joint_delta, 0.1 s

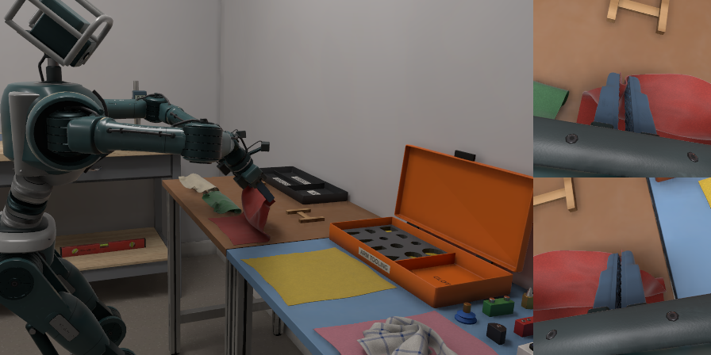R joints 89 35 -100 100 48 -66 -102, 591 -130 123, 65 1 -76, 0 -100 -1, 2. L joints 90 19 -100 92 48 -71 -96, 593 33 127, 66 0 -75, -1 -100 0, 8. Torso joints 364. Base. Camera -1 -1504 526, 38 90 -23, 92 -38 3

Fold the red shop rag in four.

R492508496521428507540498 L498504489520436502539496
